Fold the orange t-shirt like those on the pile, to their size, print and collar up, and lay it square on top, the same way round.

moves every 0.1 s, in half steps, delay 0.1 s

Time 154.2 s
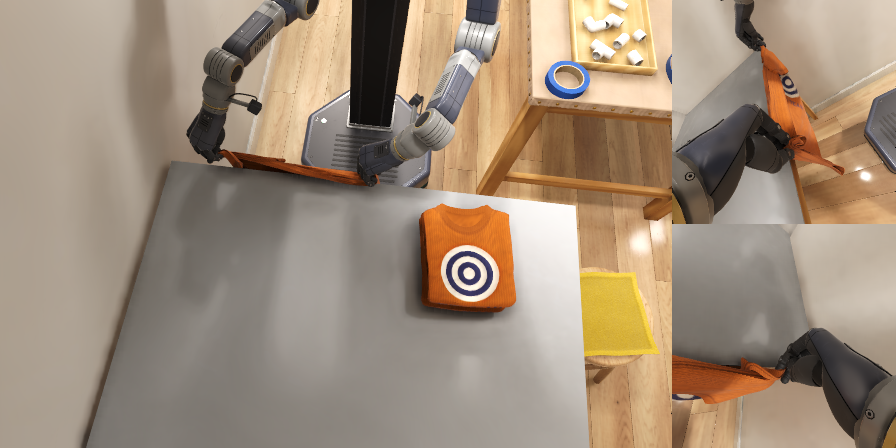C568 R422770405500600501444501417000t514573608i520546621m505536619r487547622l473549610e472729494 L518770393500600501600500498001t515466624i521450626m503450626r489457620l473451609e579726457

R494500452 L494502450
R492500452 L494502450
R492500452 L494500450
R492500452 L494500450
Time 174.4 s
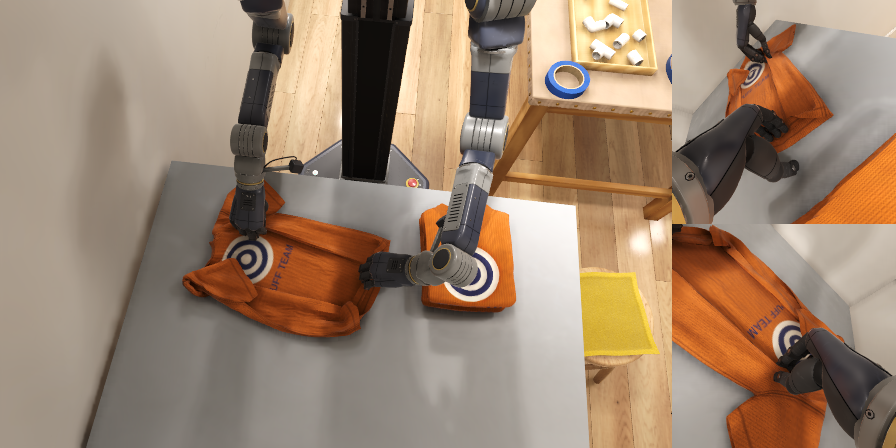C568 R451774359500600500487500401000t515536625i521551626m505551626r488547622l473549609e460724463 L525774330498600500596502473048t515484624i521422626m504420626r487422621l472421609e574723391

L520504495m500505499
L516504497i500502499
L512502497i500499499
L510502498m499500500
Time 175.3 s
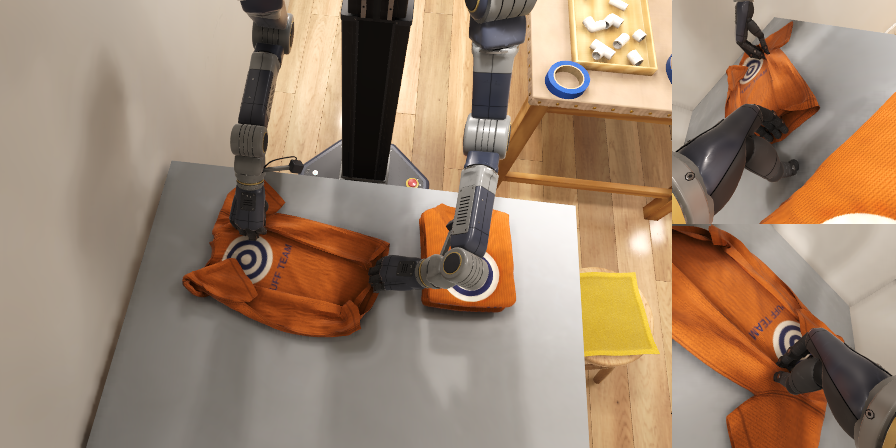C568 R451774359500600500487500401000t515536625i521551626m505551626r488547622l473549609e460724463 L530774329499600500596501474046t515483624i521422625m504423625r487422621l472421609e575723391

R500504502 L500500500m500499501
R500502502 L500500500500496498500t500501500
R500500502 L500496502500492500500
R500494504 L500494502500488500500
R500490504 L500492502500484500500
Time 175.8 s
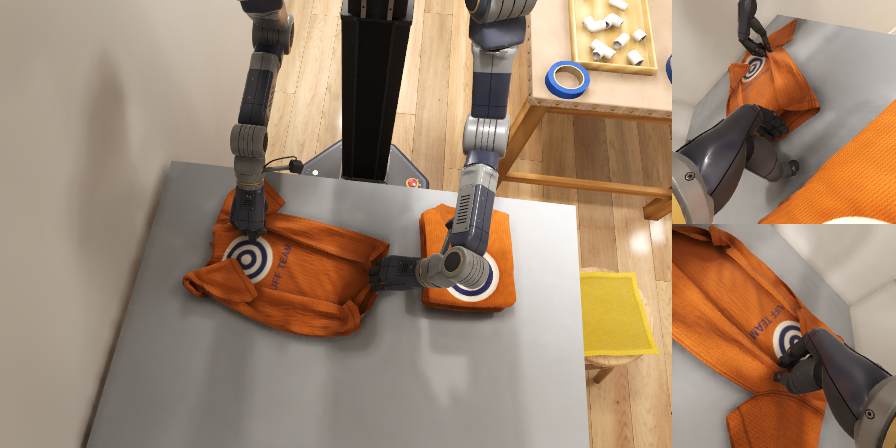C568 R451773360500600500487500401000t515537625i521551626m505552626r488547622l473549609e460723463 L530774329500600500598501479047t515484624i521423625m504422626r487422621l472421609e575724392

R502486502 L500488502500482500500m500501499
R502482502 L500486502500478500500
R504478502 L500484502498474500500
R504474502 L500484504500472500500
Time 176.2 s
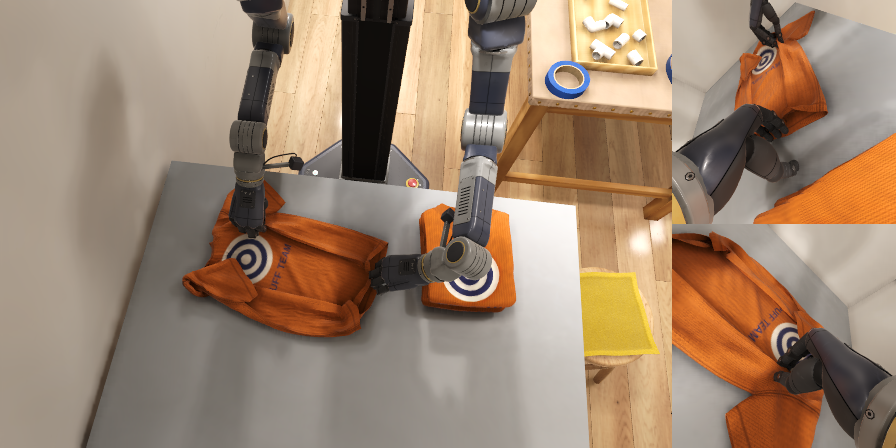C568 R452770360500600500487500401000t515537625i521551626m505552626r488547622l473549609e460723463 L530771329500600500600500496046t515484624i521423625m504423625r487422621l472421609e575726398

R506474502 L498482502500472500500
R508474502 L498480502500470498500
R508474502 L498480504500468500500
R510474502 L496480504500466500500
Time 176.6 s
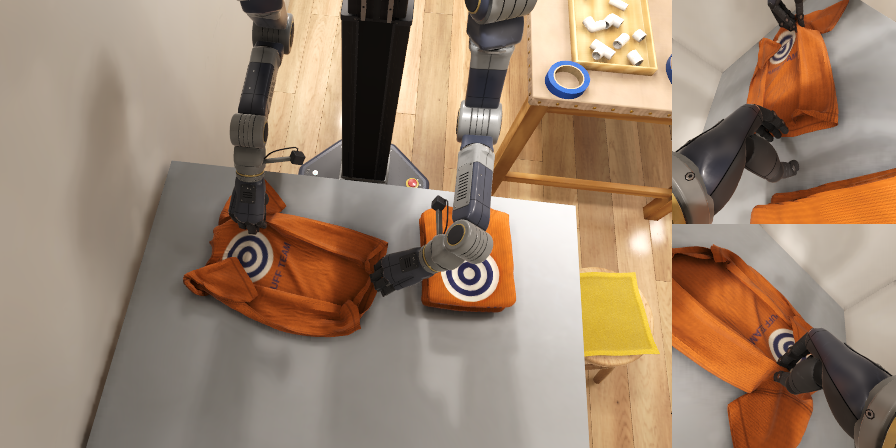C568 R453764360500600500487500401000t515537625i521551626m505552626r488547622l473549609e460724463 L529767329500600500598500519046t515484624i521423625m504423625r487422621l472421609e573727404

R510472500 L496480504500464500500
R512474501 L494480504500464500500
R514474501 L494480504500464500500
R514474503 L492480504500464500500
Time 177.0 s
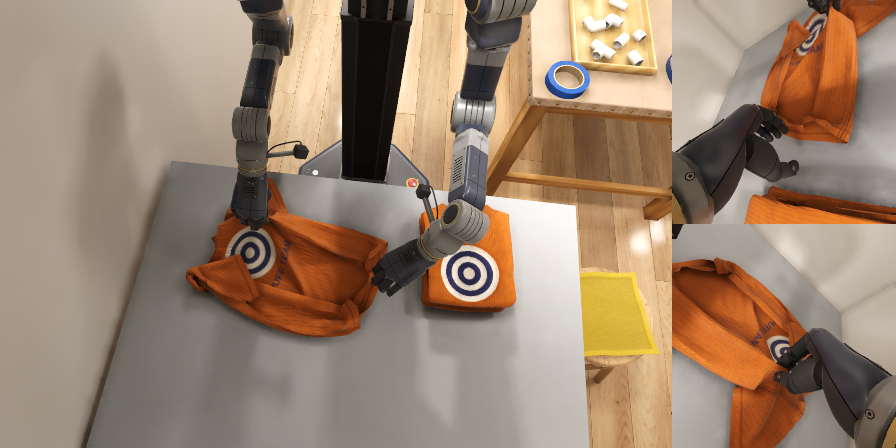C568 R456758360500600500487500401000t515537625i521551626m505552626r488547622l473549609e460724462 L528762330500600500589500546046t515484624i521423625m504423625r487422621l472421609e571729411

R516474503 L490480504500464500500
R518478501 L490482504500464500500
R520478501 L490482506500464500500
R522478501 L488484505500466498500
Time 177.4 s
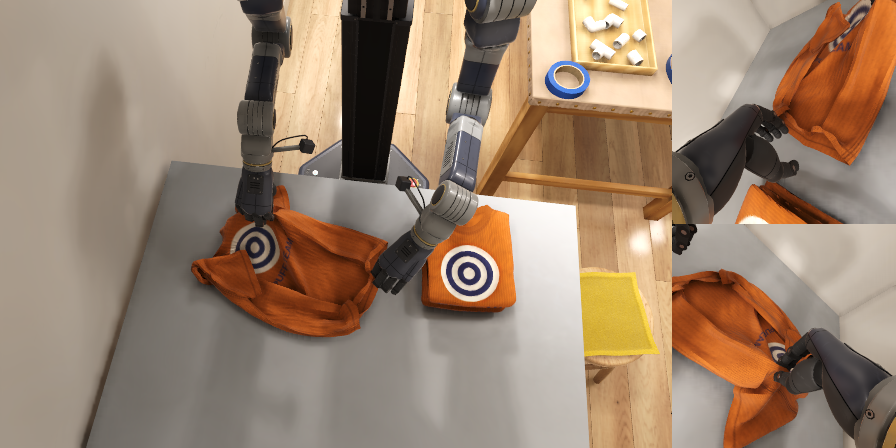C568 R459753360500600500487500401000t515537625i521551626m505552626r488547622l473549609e459725460 L526758330500600501572500569046t515484624i521423625m504423625r487422621l472421609e569729416

R522480501 L488486505500468498500
R520484501 L488488505500468500500
R520486503 L488488505500470500500
R520488501 L486490505500472500500
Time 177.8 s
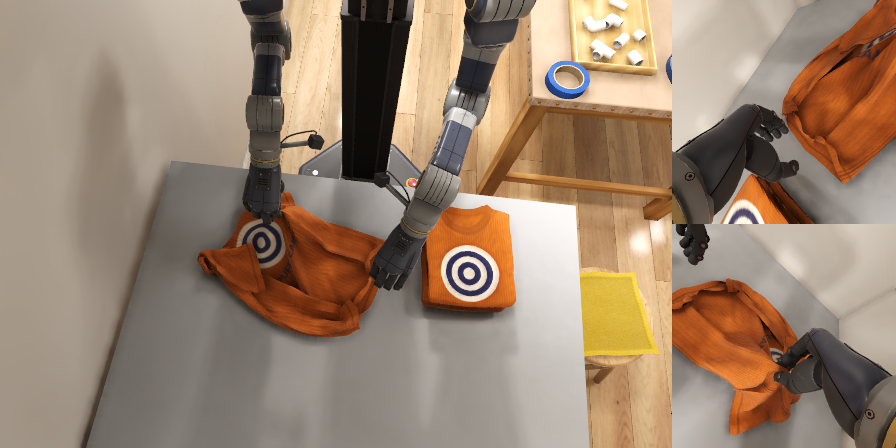C568 R464749360500600500487500401000t515537625i521551626m505552626r488547622l473549609e459725458 L523756331500600501554499584046t515484624i521423625m504423625r487422621l472421609e569729418

R520490501 L488492505500474500500
R518490501 L490494506500478500500
R516492501 L490496506500480500500
R512496501 L492496504500484500500
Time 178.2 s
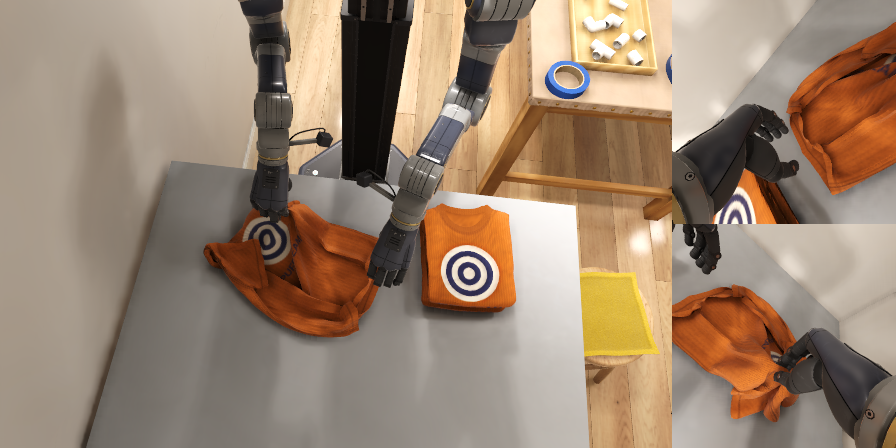C568 R468747359500600500487500401000t515537625i521551626m505552626r488547622l473549609e458726456 L520754332500600501537499593046t515484624i521423625m504423625r487422621l472421609e569729418

R510496502 L494496504498488500500
R508498502 L496498502500492500500
R506498502 L498500502500494500500
hold
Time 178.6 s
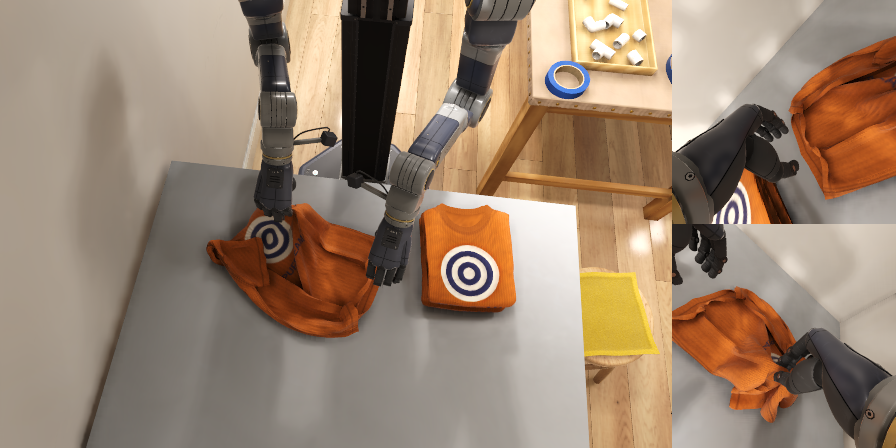C568 R470747360500600500487500401000t515537625i521551626m505552626r488547622l473549609e458726456 L519754332500600500530500595046t515484624i521423625m504423625r487422621l472421609e569729417

L500498504
L500498502
hold
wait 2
L500500504500498500500
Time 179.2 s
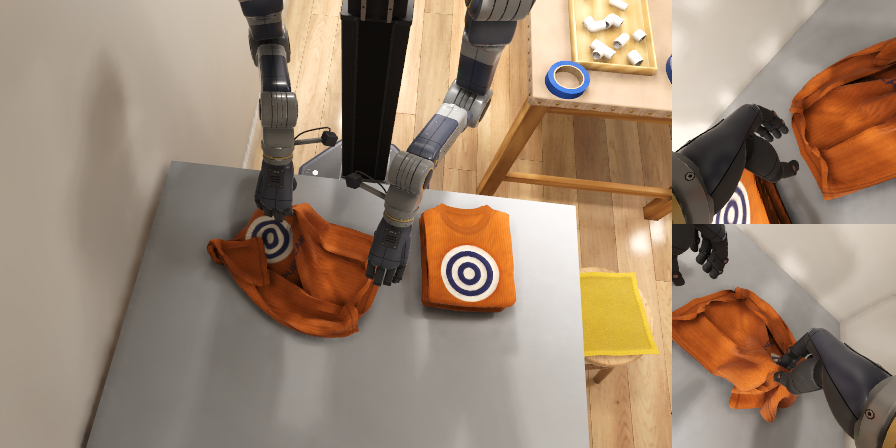C568 R470747359500600500487500401000t515537625i521551626m505552626r488547622l473549609e458726456 L519754332500600500530500595046t515484624i521423625m504423625r487422621l472421609e569729417

L500500508500496500500
L499500512500492500500
L499502516500488500500
L499504522500484500500
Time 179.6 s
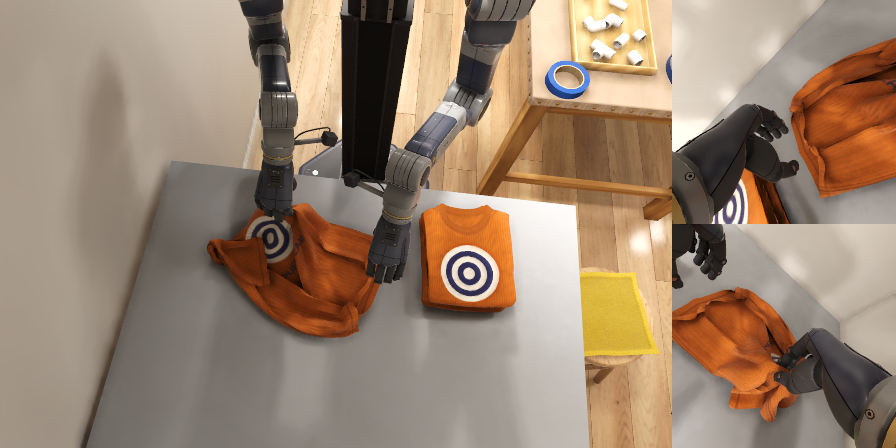C568 R470747360500600500487500401000t515537625i521551626m505552626r488547622l473549609e458726456 L519754334500600500524500597046t515484624i521423625m504423625r487422621l472421609e569729419

L497508526500482500500
L497512528500480500500
L499512528500476500500
L499514528500474500500
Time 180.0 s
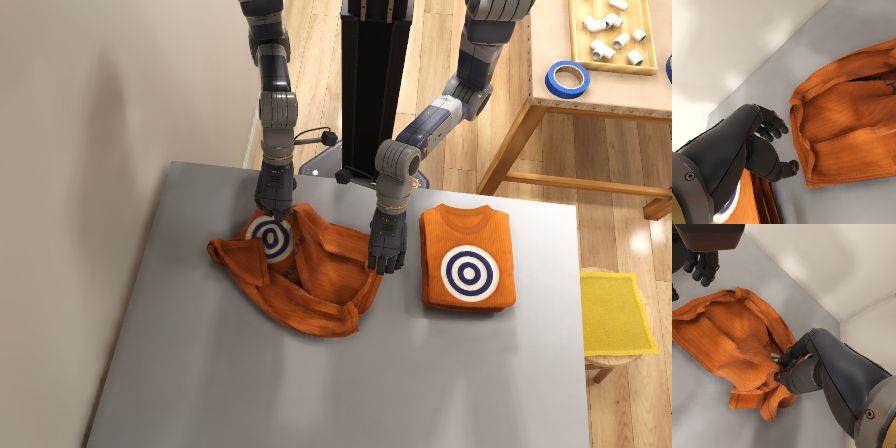C568 R470747360500600500487500401000t515537625i521551626m505552626r488547622l473549609e458726456 L518757340500600501508499600046t515484624i521423625m504423625r487422621l472421609e570729423

L497516524500474500500
L497518520500474500500
L499518518500474500500
L499520516500474500500
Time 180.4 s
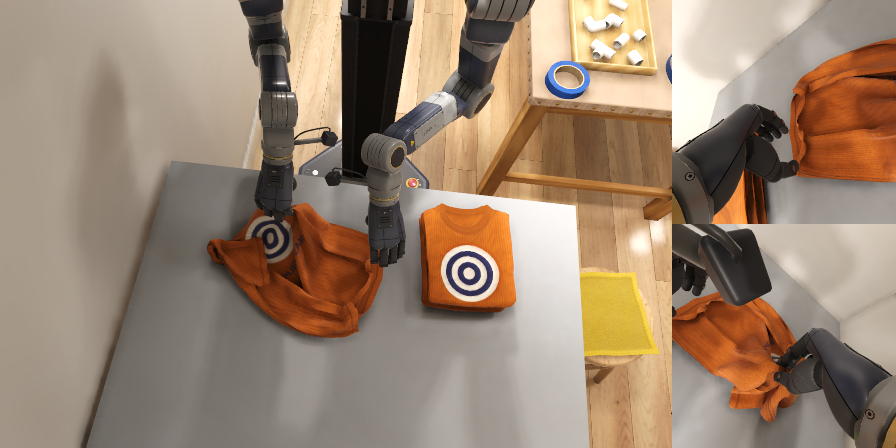C568 R470747360500600500487500401000t515537625i521551626m505552626r488547622l473549609e458726456 L518761344500600500488500599046t515484624i521423625m504423625r487422621l472421609e570729424

L499522514500472500500
L499524514500474500500
L499526512500476500500
L500526508500480500500
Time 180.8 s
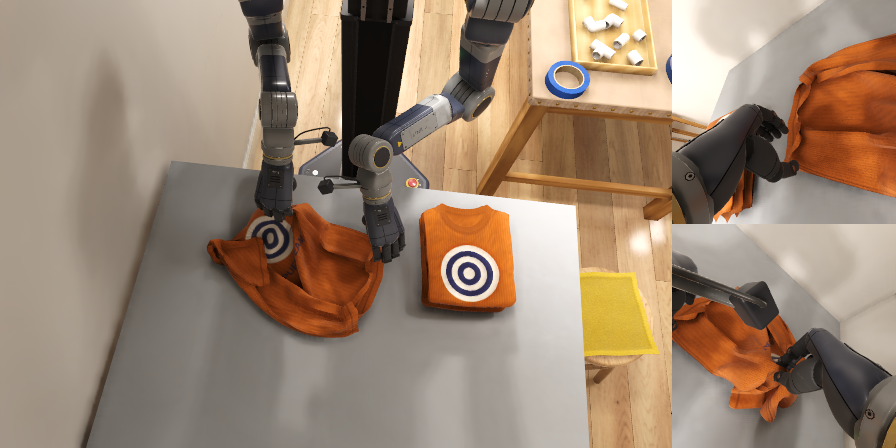C568 R470747360500600500487500401000t515537625i521551626m505552626r488547622l473549609e458726456 L518766347499600500468500595046t515484624i521423625m504423625r487422621l472421609e570729421

L502524506500482500500
L500520506500484500500
L500514504500486500500
L500510502500490500500
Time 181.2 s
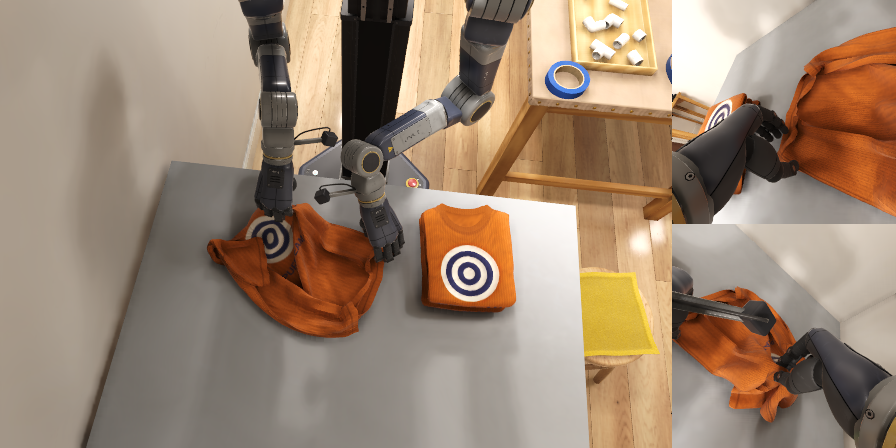C568 R470747360500600500487500401000t515537625i521551626m505552626r488547622l473549609e458726456 L518771348500600500456500590046t515484624i521423625m504423625r487422621l472421609e569729418

L502506502500494500500
L502502502
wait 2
L500500502
L500504502
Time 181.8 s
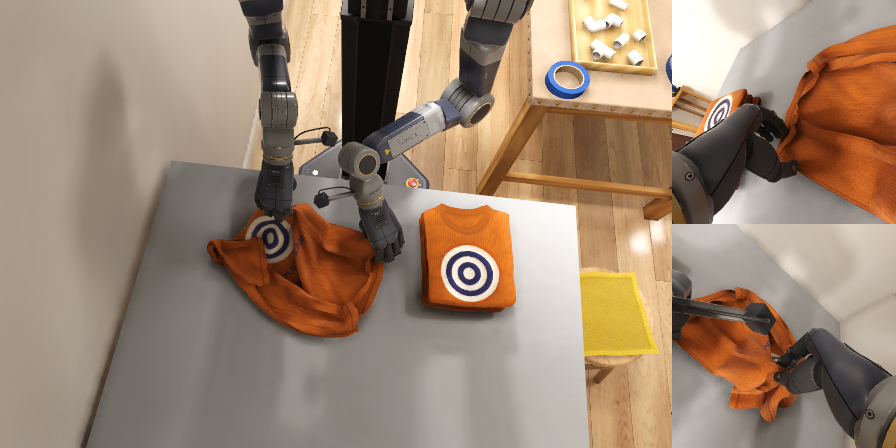C568 R470747360500600500487500401000t515537625i521551626m505552626r488547622l473549609e458726456 L518772348500600500454500589046t515484624i521423625m504423625r487422621l472421609e569729418

L500506502
L502504502
L502504502
L500506502
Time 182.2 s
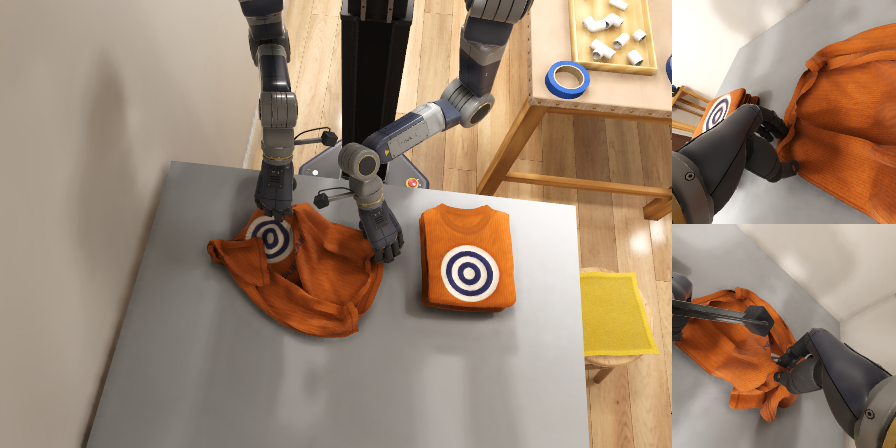C568 R470747360500600500487500401000t515537625i521551626m505552626r488547622l473549609e458726456 L518773348500600500454500589046t515484624i521423625m504423625r487422621l472421609e569729418

hold
L500500500
L500502500
hold
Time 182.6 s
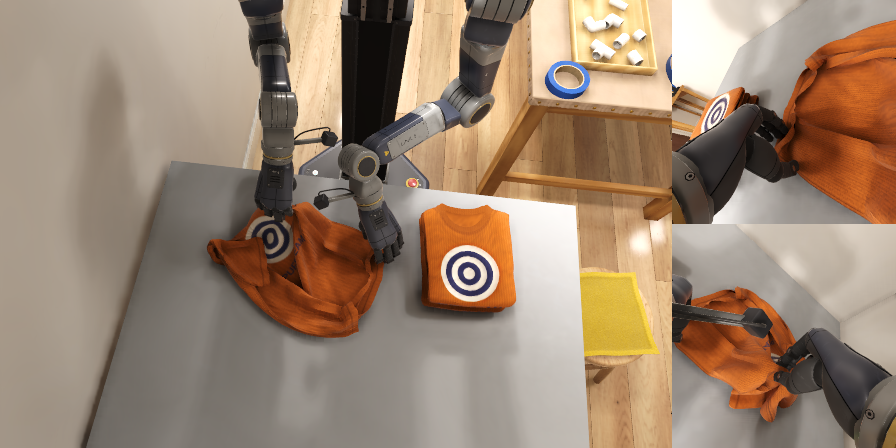C568 R470747360500600500487500401000t515537625i521551626m505552626r488547622l473549609e458726456 L517774348500600500454500589046t515484624i521423625m504423625r487422621l472421609e569729418

L502502502t500499500
L502504502
Lt501499500
hold
hold
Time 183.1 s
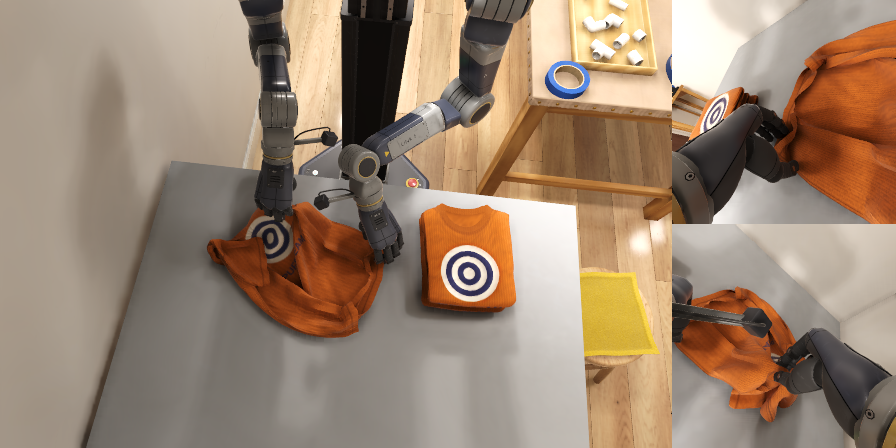C568 R470747360500600500487500401000t515537625i521551626m505552626r488547622l473549609e458726456 L518774348499600500454500589046t515484624i521423625m504423625r487422621l472421609e569729418

L502504502
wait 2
Lm500500501
Lt501495500i500504500m500503501r500504500l500504500
Lt500495500m500504500l500505500
L500506502i500505500m500505500r500505500
Lt500495500i500505500m500505500r500504500l501505500
L502504502m500505500r500504500l501505500
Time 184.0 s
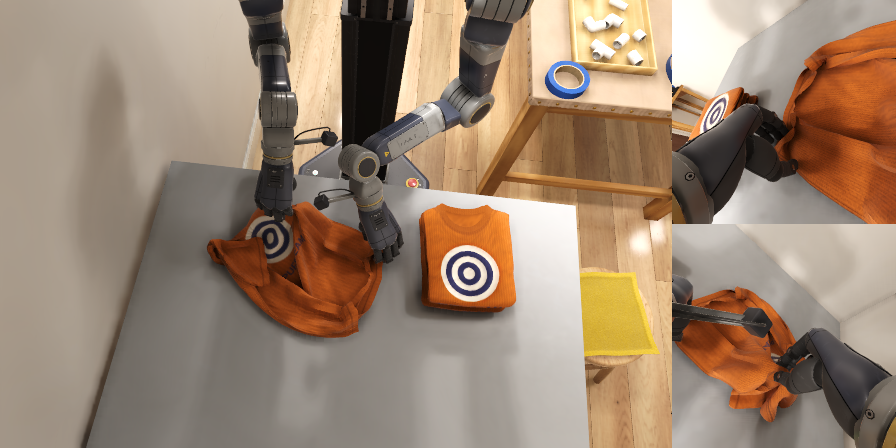C568 R470747360500600500487500401000t515537625i521551626m505552626r488547622l473549609e458726456 L517774348499600500454500589038t514482624i521428625m504428625r487428621l472426609e569729418

Lt501495500i500504500m500505500r500504500l500505500
Lt501495500i500505500m500505500r500504500l500505500
Lt501494500m500505500r500504500l500505500
Li500505500m500505500r500504500l500505500
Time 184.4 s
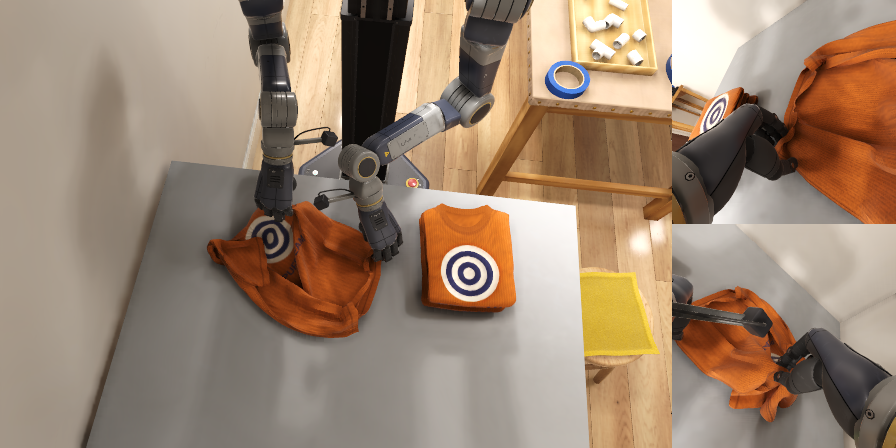C568 R470747360500600500487500401000t515537625i521551626m505552626r488547622l473549609e458726456 L517774348499600500454500589030t514479625i521434625m504434625r487433621l473433609e569729418

Lt500494500i500505500m500505500r500504500l500505500
Lt500493500i500505500m500505500r500504500l500505500
Lt500493500i500505500m500505500r500504500l500505500
Lt501492499i500505500m500505500r500504500l500505500
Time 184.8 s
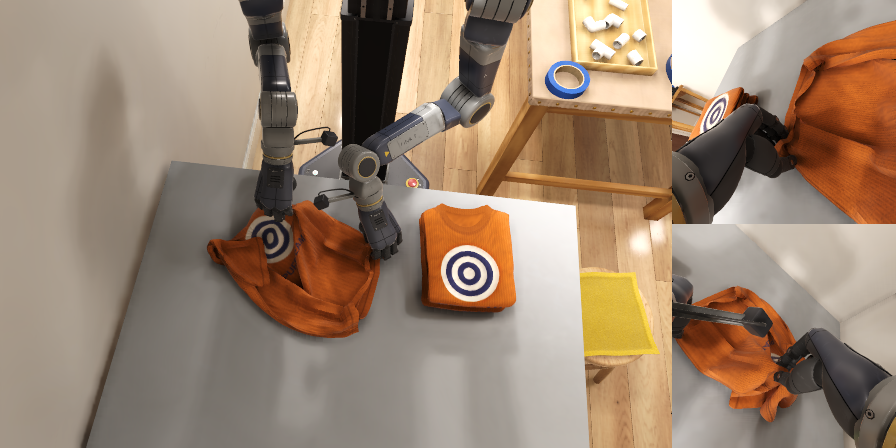C568 R470747360500600500487500401000t515537625i521551626m505552626r488547622l473549609e458726456 L517774348499600500454499589019t514474625i521440625m504441625r487438621l472439609e569729418

Lt501492499i500505500m500505500r500504500l500506500
Lt501493500i500506500m500505500r500504500l500506500
L502504502t500494500i500506500m500505500r500504500l500506500
Lt500494500i500506500m500505500r500504500l500506500
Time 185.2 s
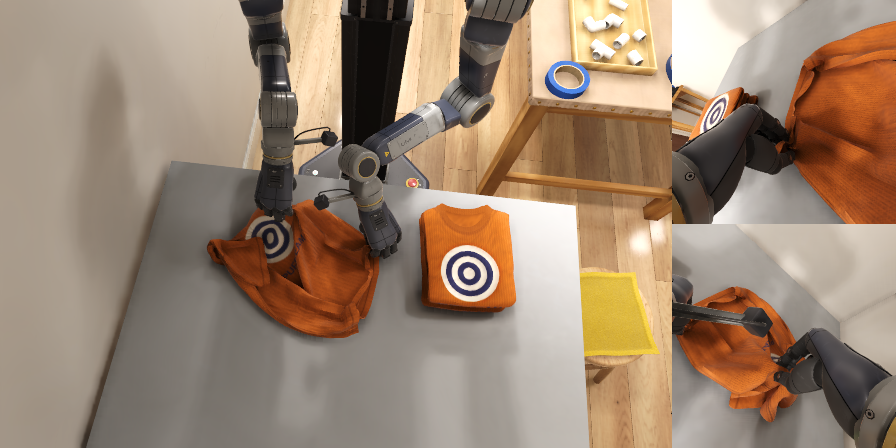C568 R470747360500600500487500401000t515537625i521551626m505552626r488547622l473549609e458726456 L517774348499600500454500589006t515468625i521446626m504447626r487443621l472447610e569729418

Lt500493500i500506499m500505500r500504500
Lt500493499i500506498m500506499r500504500
Lt501495499i500503499m500501499r500507500
Lt503478492i499511496m500506497r500507500
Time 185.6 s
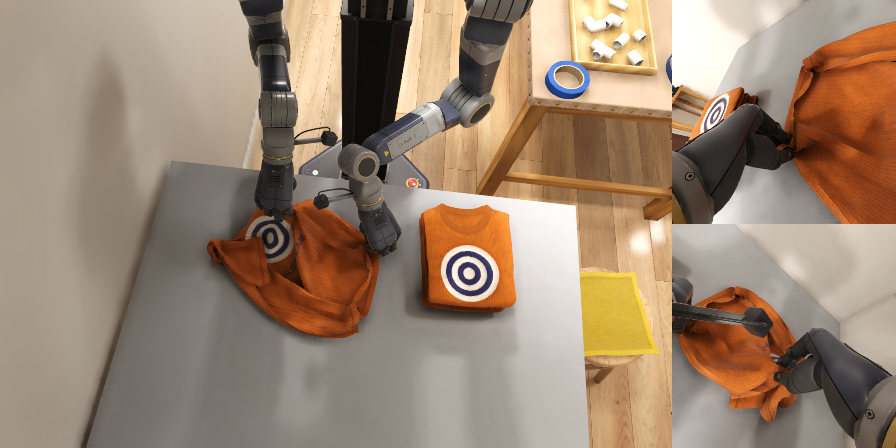C568 R470747360500600500487500401000t515537625i521551626m505552626r488547622l473549609e458726456 L517774348499600500454500589000t514465625i521450625m504451626r487448622l472451609e569729418

Lt505463482i497520491m501510495
Lt507454472i496526486m501513493
Lt507454472i496526486
L502506502m500513492
hold
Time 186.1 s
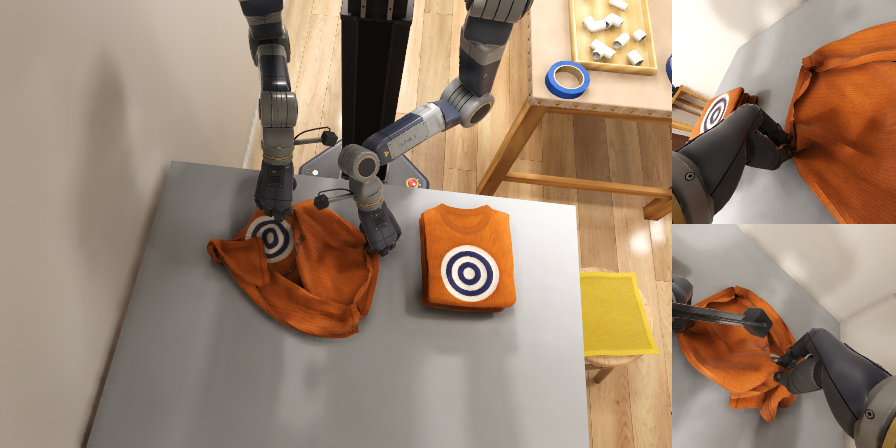C568 R470747360500600500487500401000t515537625i521551626m505552626r488547622l473549609e458726456 L517774348499600500454500589000t514463625i521450626m505452625r487453621l472451609e569729418

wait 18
R500498500
L504502502
R498496500 L504498502
R498492500498500500500 L502494502498502498500
R496490500 L500488502496502498500
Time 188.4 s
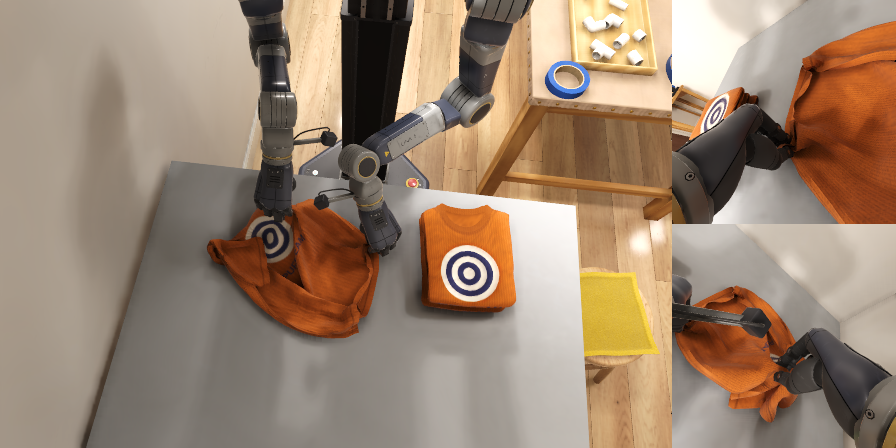C568 R469746359500600500487500401000t515537625i521551626m505552626r488547622l473549609e458726455 L518774348500600500454500589000t514463625i521450626m505452625r487453621l472451609e569729418

R496490500496500502500 L500484502496502500500
R494488498 L502480500496504500500
R494486498498500500500 L502476500496504498500
R492484498496500500500 L500472498494504498500
